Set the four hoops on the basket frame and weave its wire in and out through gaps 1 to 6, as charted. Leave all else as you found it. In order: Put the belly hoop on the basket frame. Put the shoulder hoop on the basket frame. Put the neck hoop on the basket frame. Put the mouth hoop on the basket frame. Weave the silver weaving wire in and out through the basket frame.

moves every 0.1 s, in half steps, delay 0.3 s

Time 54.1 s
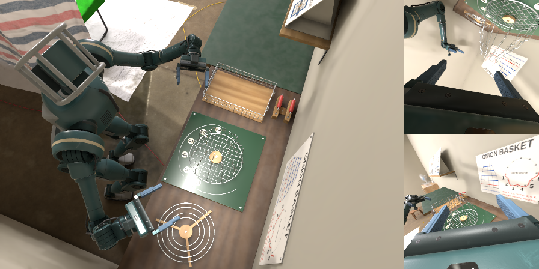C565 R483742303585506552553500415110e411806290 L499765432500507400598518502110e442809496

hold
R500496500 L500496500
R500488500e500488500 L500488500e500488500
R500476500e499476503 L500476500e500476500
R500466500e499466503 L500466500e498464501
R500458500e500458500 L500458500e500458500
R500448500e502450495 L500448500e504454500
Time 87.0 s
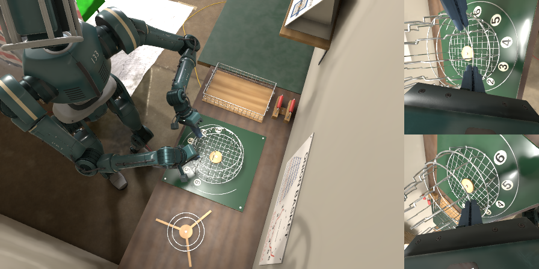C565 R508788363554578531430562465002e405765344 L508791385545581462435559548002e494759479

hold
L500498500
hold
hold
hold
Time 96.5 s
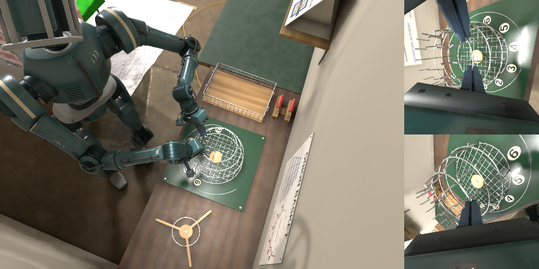C565 R513777365552578534430562465002e411757344 L513781381541580457435559548002e495759476

hold
hold
hold
R490486494 L493486508
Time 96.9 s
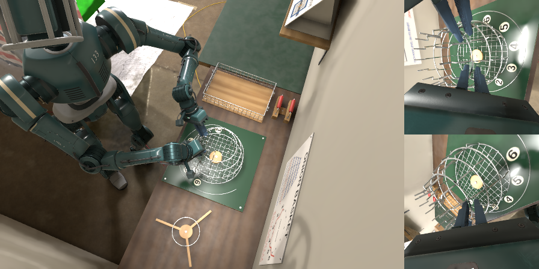C565 R513778365552579534429562465013e411757344 L513782381542581458435559548013e495759476

R481472486 L482472512
R474474473500502500500 L466476501500504500500
R470484462500504500500 L453492481500510500500
R466508439498506501500 L439514456502518499500
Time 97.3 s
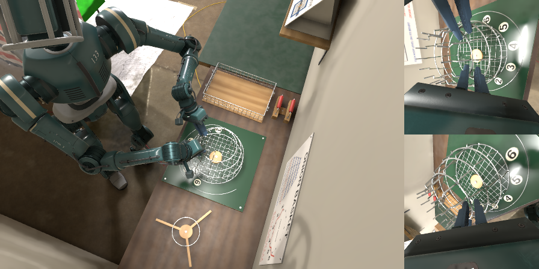C565 R512776364552579534429562465013e411757343 L512780383542581458435559548013e495759476

R463528420497510499503 L431530438502522499500
R461538414497510499500 L427538431502522499500
R460538412498510501500 L426540429502524499500
R461536414498510501500 L434540427501526497500
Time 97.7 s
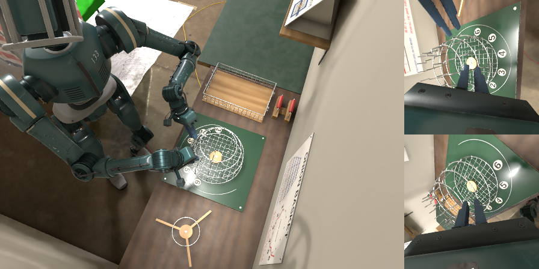C565 R505775353553579531428561467013e405759337 L500780376538581455440559555013e495760471

R460538412497510499500 L442542420501526497500
R460538412499510498500 L460540412502526499500
R460538412498512501503 L482538405503526498504
R463536413498512501500 L504536404501526497500
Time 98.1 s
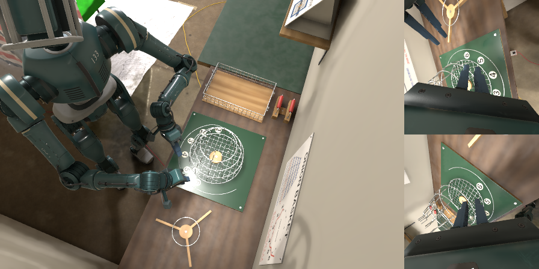C565 R495785330556579524426561473016e392764328 L484790358529581449454559567013e490768454

R461538414497510499503 L520534404501526497506
R461536414497510499500 L531530407502524499500
R460536412497512499500 L535528407502522499503
R462536416497510499500 L535530410499522498500
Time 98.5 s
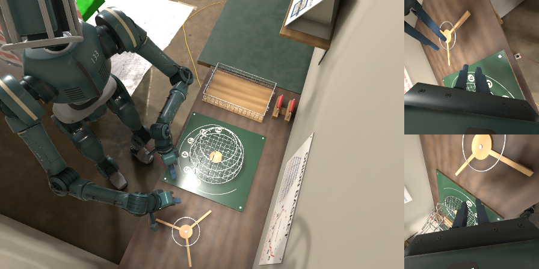C565 R488792313558579520424561478020e386765325 L483798339521582446467558575019e487767442

R466536423498510501500 L533530415499520498500
R479538438498508501503 L527532430501514497500
R497542458499506498500 L520534445499510498500
R513538482 L513534461
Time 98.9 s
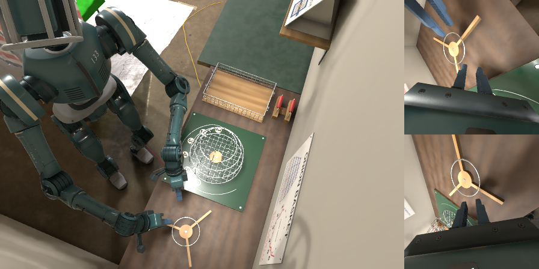C565 R479801292559580513422561484020e379764321 L490805316511582444483557580022e482760422

R519530497 L509530475500500500500
R513518502 L505518488
R505508502 L503508496
hold
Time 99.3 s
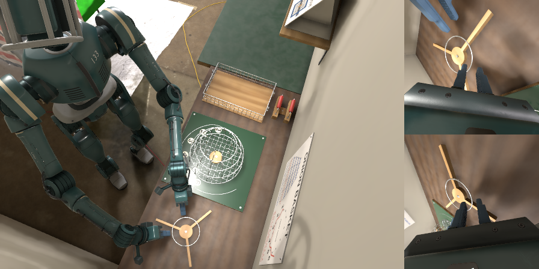C565 R481810286560579511422561485023e384763322 L493813307509582444487557581022e475756410

hold
hold
R505508502500500500494 L502510495500500500494
R514516504500500500492 L500518488500500500493
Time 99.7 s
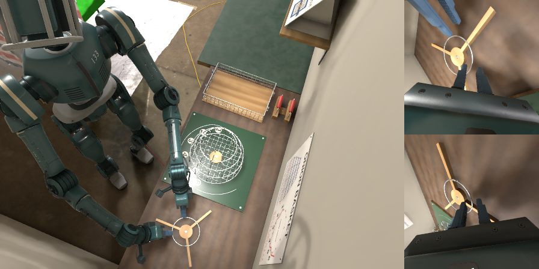C565 R481811287560579511422561485023e385762322 L493814306509582444487557581022e474756409

R516518505 L499520487
R514520504 L500518488
R513518502 L502516487
R510514501 L501514490
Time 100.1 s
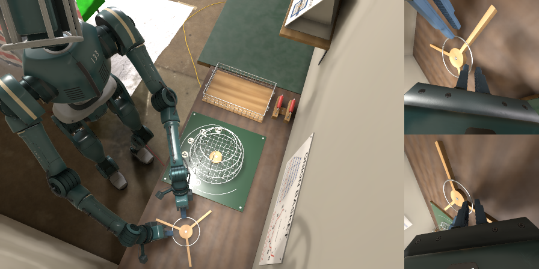C565 R484814287560579511422561485015e388761323 L493817304509582444487557581015e470755406

R505508502 L500508496
hold
hold
R500500500500500500485 L500502500500500500485
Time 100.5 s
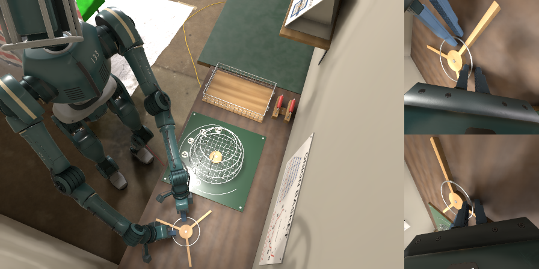C565 R486817288560579511422561485015e392760325 L494820302509582444487557581015e466752401

hold
hold
hold
hold
L500502500
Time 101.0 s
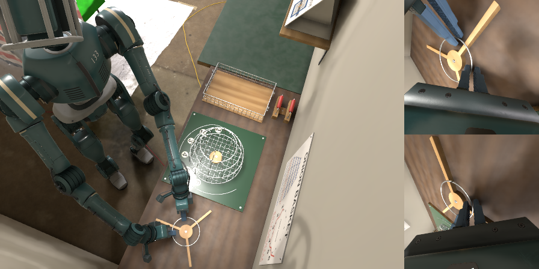C565 R486817288560579511422561485004e392760325 L494820302509582444487557581004e465752400

hold
hold
hold
hold
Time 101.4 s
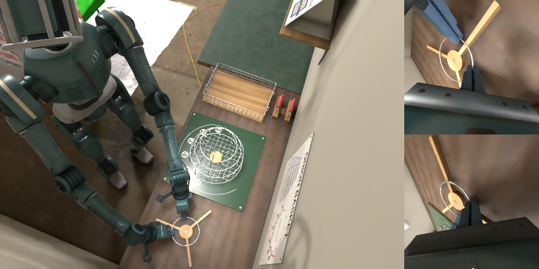C565 R486817288560579511422561485003e392760325 L494820302509582443487557581002e465752400

R503498498
hold
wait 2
R502480499 L500484500
R502462499 L500464500
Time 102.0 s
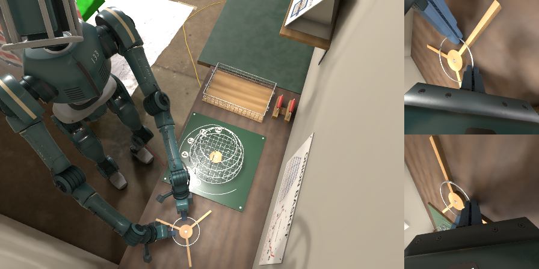C565 R486817288560580511422561484002e392760325 L494820302509582443487557581002e465752400

R504450507 L502452508
R506446515 L504448516500498500500
R513442532501498502500 L511442533
R518440545 L515440547501496502500
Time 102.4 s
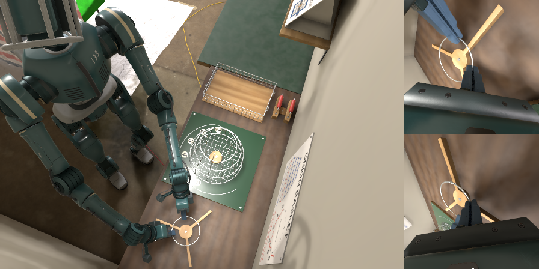C565 R486810288560579511422561484003e390760323 L494813302509582444487557581002e470753404

R523434554500496500500 L519436556501496502500
R525430557 L521430559500496500500
R525428557502496499500 L522430561500496500500
R523428558502496499500 L522428561501496502500
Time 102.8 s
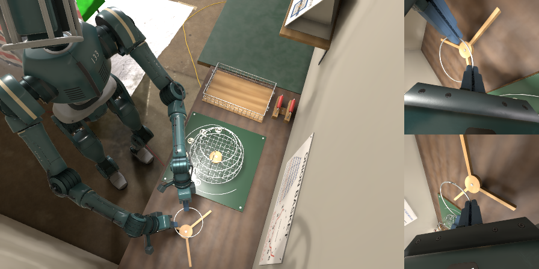C565 R490796298559580512422560482003e388761323 L497799312511582444484557581002e483755417

R523430558500496500500 L522430561501496502500
R523428558500496500500 L523428563502496499500
R525430557501496502500 L523430563502494499500
R525430557501496502500 L524430560500494500500
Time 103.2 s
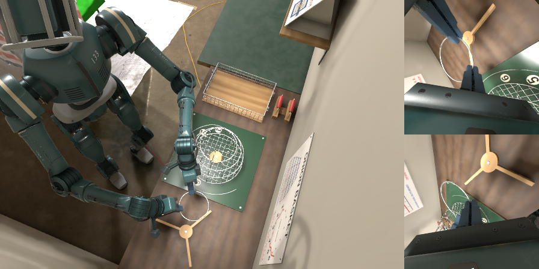C565 R494780311559579514423561480002e391758323 L502784325512582444482557580002e492753429

R523432558500496500500 L525432562501496502500
R524434560500496500500 L524434564501496502500
R526442563500494500500 L527442570500492500500
R529452569500494500500 L528454576502492499500e522476561
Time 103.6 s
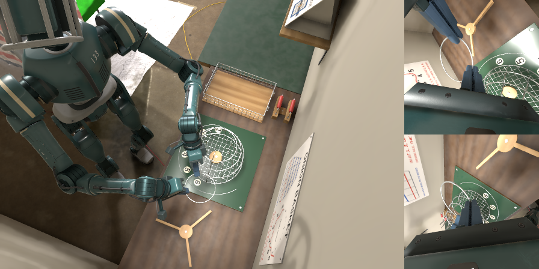C565 R500765324559579516424561477002e398753325 L507768339514582445479557579002e499749440

R530466575501492502500 L531468581502492499500
R532478578499492503500 L531480585502490499500
R534492582498492501500 L533496589502488499500
R534502582500490500500 L532506590502488499500
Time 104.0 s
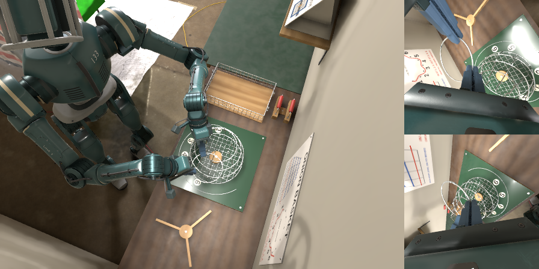C565 R505755338558579519425561474002e405749328 L512758353517582445475557578002e503745449

R534508582500490500500 L532510590502488499500
R532512574500492500500 L530514582502490499500
R521522546500494500500 L520524553502494499500
R510530517 L509532525503496501500
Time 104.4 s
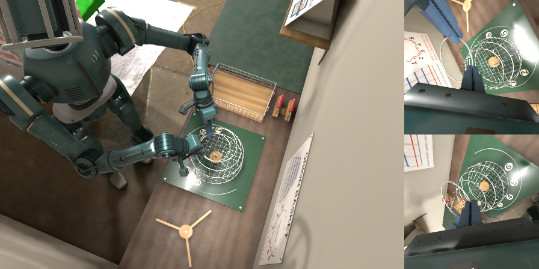C565 R513753360556579524428561467002e415745338 L519757375522582447469557576002e504743472

R504522503 L505524509
R501510497 L502512503
hold
hold
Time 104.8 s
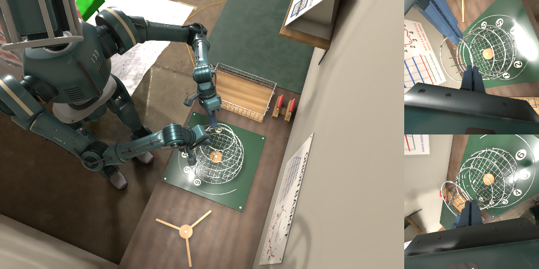C565 R516758367555579526429561465002e417745342 L521761382523582448466557575002e502743480

R500502496
L501504502
R500504496
R501510497 L504510503502500499500
R503518496502502499500 L504518503503500496500
R503522496 L504522503504500495500
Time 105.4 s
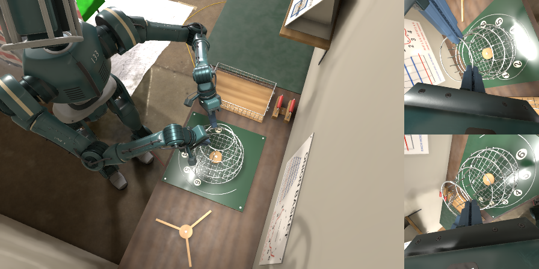C565 R516758367555579526429561465002e417746343 L521762383523582448466557575002e502743481

R503520496502500499500 L501520502
R500520496 L501520502
R500520496 L500520500
R500520496 L500522500
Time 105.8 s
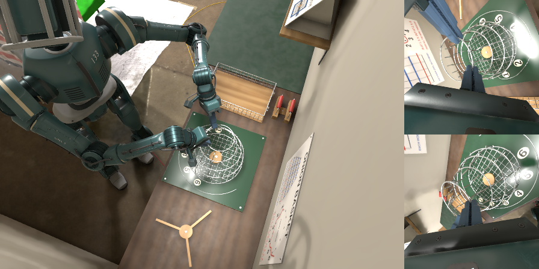C565 R517762368556578527430562466002e416748343 L522765383525582449467556576002e501744481

R500522496 L500524500
R500524496 L500524500
R500522496 L500522500
R500516496 L500516500
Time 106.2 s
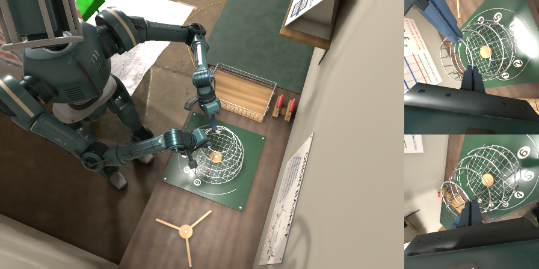C565 R517766368556578527430563466002e415750344 L522769383525582449467557576002e500745482

hold
L500504500
hold
hold
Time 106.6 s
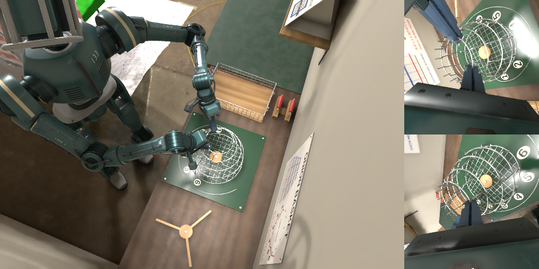C565 R517769368556578527430563466002e415751344 L522772383525583449467556576002e500746483

R500504496498502501510 L500504500503500501510
hold
R501502497 L500502500500500500500
hold
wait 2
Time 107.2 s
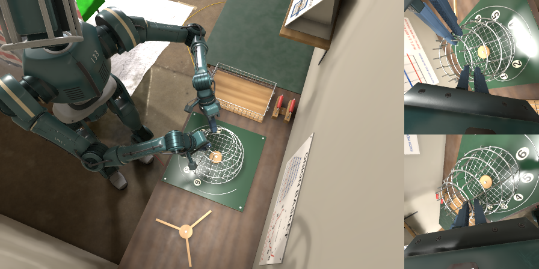C565 R517769367556578526429562466012e415752344 L522773383525583450467555576012e500746482

hold
R494492497 L496484509
R487482493 L491468517
R478470489 L486458517499492503500
R473466485500502500503e488506486 L483458510499484507500
R467478482502506499500 L484468493500476509500
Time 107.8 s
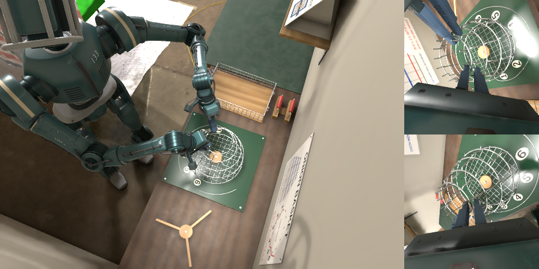C565 R517768367556578526429562466012e414752343 L521770385525583450467556576012e500744484

R460496481502510499500 L487482480502470512500
R447512475502516499500 L486488476502468512500
R435520470502522499504 L486488476502468512500
R431522467502524499500 L486486476502468512500
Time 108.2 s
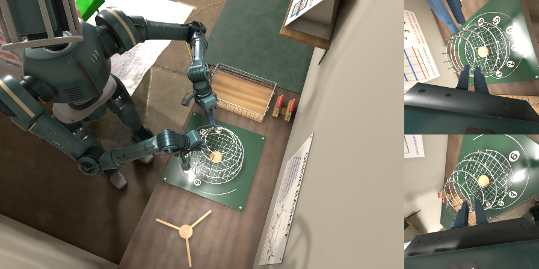C565 R511762364557578526429563468015e411753340 L518763386527584453456555572012e501743482

R434524468504524500503 L486488476500466512500
R436524467504524500500 L486490476500466512500
R434522468502524499503 L484490475502468512500
R432522469502524499500e435538495 L484492475502468512500
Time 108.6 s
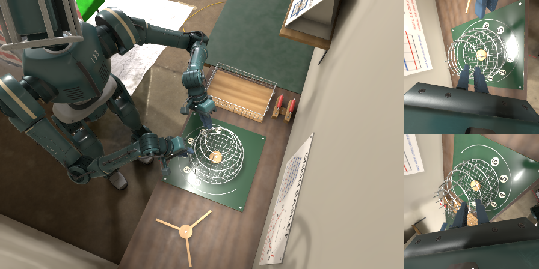C565 R496766356562576517426564482022e396766334 L515759380530587462432548556012e504745466

R434522468503524498500e437536498 L484494475501468511503e502488451
R434522468503524498500e435530497 L485494474501468511500e505476456
R436522467502522499505e433524498 L484494472501468513506e504472459
R434522468502522499500e432522501 L482498471501468513500e501474461
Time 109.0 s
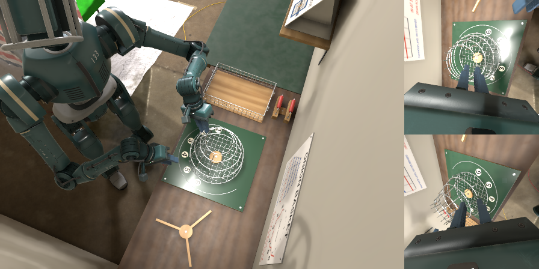C565 R483771349565575508425566497025e385772332 L512758375531590469418541540012e504745456

R434522468503524501503 L483500473501468511505e499478462
R433522466503524501500 L483502473501466511500e498474460
R433520466503524498503 L482502471501468513503e497474463
R433520466503524498500 L481502470501468513500e496476463
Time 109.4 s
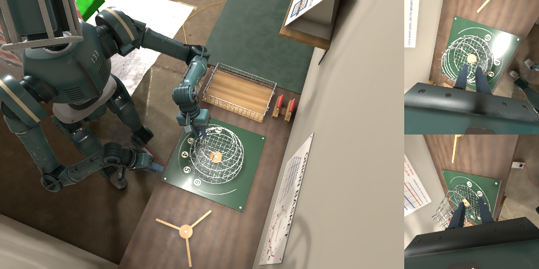C565 R468776342567574498426567512030e369778332 L509757369529593478407533518018e504739447

R434520468502524499500 L482504471500468512504e494476464
R434522468502524499500 L482504471500468512500e493478467
R433522466502524499505 L479504470502468512504e490476462
R431522467502522499500 L479504470502468512500e490476465
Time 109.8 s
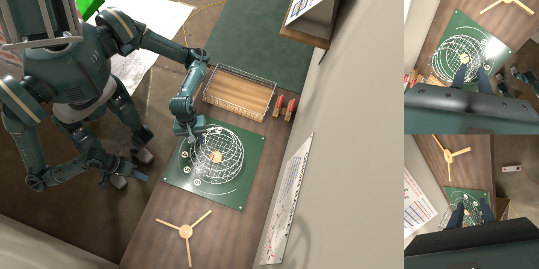C565 R451781333566574487432567530036e349781334 L504757362524596486403523490030e503732436

R434520468503522498500 L481504470500468512504e490478469
R442518473503520498500 L481504470500468512500e489474467
R450516475502518499503 L482504471501468511500e487476468
R459512479500516500500 L486504476500476509500e488486475
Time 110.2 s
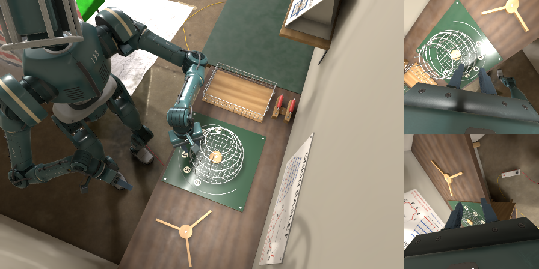C565 R436786325564573477439567543041e332780337 L500758355518598493407515466038e501727428

R468510483500512500500 L490504483498484505500
R482506492 L496502493499490503500
R494502497500502500500
hold
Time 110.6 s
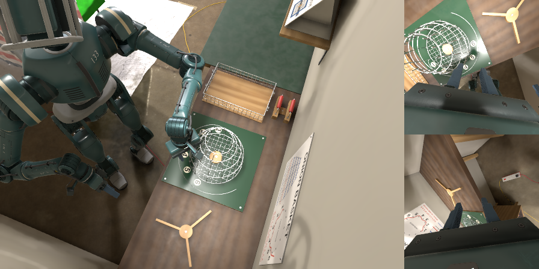C565 R426789320561573470446566552044e322778341 L496759349512599496415508447038e498724422

hold
hold
hold
hold
R500502500
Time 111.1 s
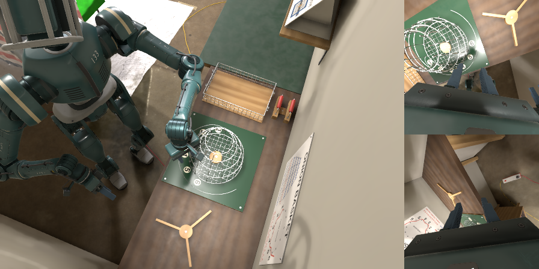C565 R424790319560573469447566553044e321778341 L496759349511599496417507445038e498724422

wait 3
B505500500
B517502498
B532504495
B543505493
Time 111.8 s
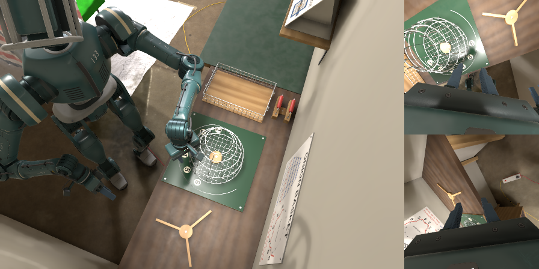C565 R424790319560573469447566553044e321778341 L496759349511599496417507445038e499724422

B545505493
L499500498 B537504494
B522502497
hold
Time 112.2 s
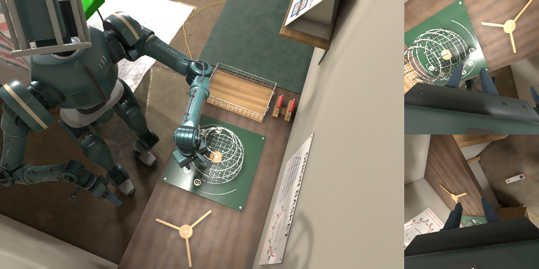C565 R435790310560573468448566554044e333778332 L507759338511599496416507446038e512724410

hold
R497498504
hold
hold
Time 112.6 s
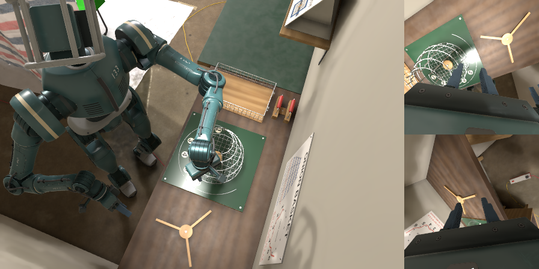C565 R441790304559574468448566554044e338778329 L513760331511599496416507447038e517724405

hold
hold
L503512496500494500500
L506528494501486502500
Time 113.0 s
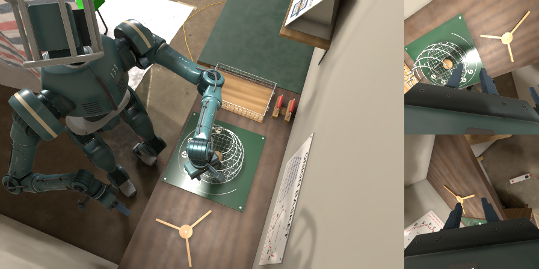C565 R440790305560573467448566554044e337778329 L512759332511599496416507447038e516724406

L507546492501476502500
L509558488503470501500
L509564488503468501500
L509566488501466502500
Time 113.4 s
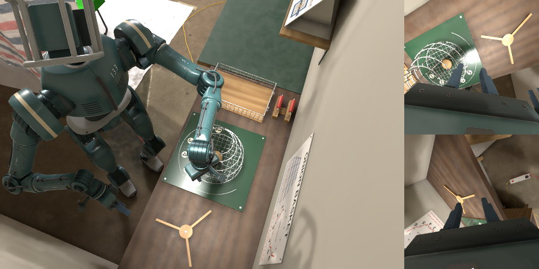C565 R440790305560573467448566554044e337778329 L513762332511599497418507443038e516725405

L508568489502466503500
L507568492502466503500
L506570494502466503500
L505572497502466503497
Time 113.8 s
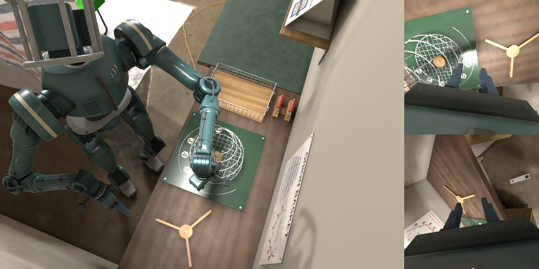C565 R440790305560573467448566554044e337778329 L515776329510600501435507424038e512732402

L501574497502468503497
L500572500502470503500e482524492
L500556500501476502500
L501538502501482502500
